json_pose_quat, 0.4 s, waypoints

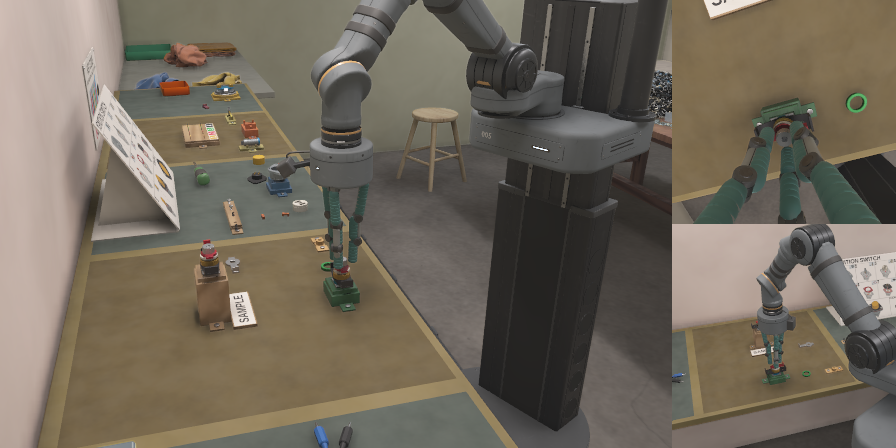R 599 29 81, 0 0 -100, 4 -100 0, 23. Base. Camera 1226 772 562, -58 -71 -40, -77 64 0
{"arm": {"position": [0.599, 0.029, 0.081], "rotation": [0.001, 1.000, 0.019, -0.002], "gripper": 0.023}, "base": [0.000, 0.000, 0.000]}

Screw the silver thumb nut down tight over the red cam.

{"arm": {"position": [0.600, 0.029, 0.087], "rotation": [-0.001, 0.913, 0.408, -0.004]}}
